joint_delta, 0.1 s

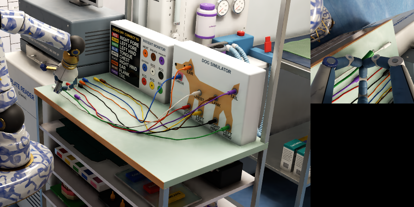R joints -124 17 -128 128 45 72 -60, 342 150 44, 0 49 -87, 80 52 29, 3, tips 0 -8 133, 8 5 130, -8 7 133. Torso joints 369. Base. Camera -543 -1580 842, 57 72 -40, 80 -60 5

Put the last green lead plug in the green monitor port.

R507559459503539531538498t500502499i502501502m502497498 B500500500
